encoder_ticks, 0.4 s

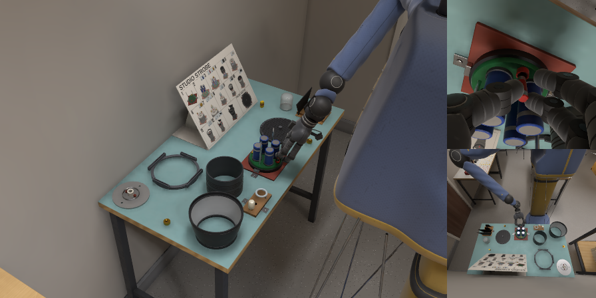R joints 68 70 -124 125 -12 -42 1, 506 -344 842, 42 14 -90, -36 93 -3, 5, tips 0 -9 176, 15 23 177, -15 14 179. Torso joints 916. Base. Camera -36 996 2070, 40 -65 -65, -85 -52 0
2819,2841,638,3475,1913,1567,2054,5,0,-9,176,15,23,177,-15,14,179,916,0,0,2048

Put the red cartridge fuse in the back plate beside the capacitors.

2819,2840,639,3471,1913,1572,2056,0,0,6,168,15,23,177,-15,-7,170,916,0,0,2048
